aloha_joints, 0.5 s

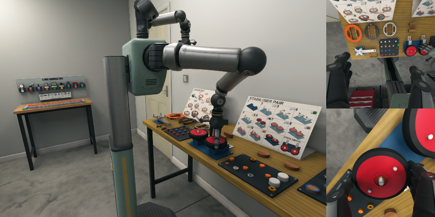R joints 86 52 -116 123 -66 -17 102, 376 -236 72, -1 1 -100, 55 83 1, 116, tips 0 -66 146, 23 65 147, 0 67 147, -23 67 147. L joints -20 146 51 110 -82 54 -120, 431 224 529, 0 0 -100, 0 -100 0, 126, tips 0 76 145, 23 -74 147, 0 -74 147, -23 -74 147. Torso joints 871. Base. Camera -208 -980 495, 34 91 -24, 93 -36 -3
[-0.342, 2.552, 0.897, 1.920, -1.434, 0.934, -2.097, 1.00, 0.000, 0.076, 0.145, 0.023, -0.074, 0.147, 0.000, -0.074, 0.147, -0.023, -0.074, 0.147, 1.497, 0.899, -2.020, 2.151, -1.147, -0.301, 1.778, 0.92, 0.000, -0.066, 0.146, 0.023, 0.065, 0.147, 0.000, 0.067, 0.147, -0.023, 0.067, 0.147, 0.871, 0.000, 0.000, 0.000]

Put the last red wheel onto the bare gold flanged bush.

[-0.342, 2.552, 0.897, 1.920, -1.434, 0.935, -2.097, 1.00, 0.000, 0.076, 0.145, 0.023, -0.074, 0.147, 0.000, -0.074, 0.147, -0.023, -0.074, 0.147, 1.496, 0.899, -2.020, 2.151, -1.145, -0.302, 1.777, 1.00, 0.000, -0.074, 0.146, 0.023, 0.101, 0.130, 0.000, 0.073, 0.147, -0.023, 0.102, 0.129, 0.871, 0.000, 0.000, 0.000]
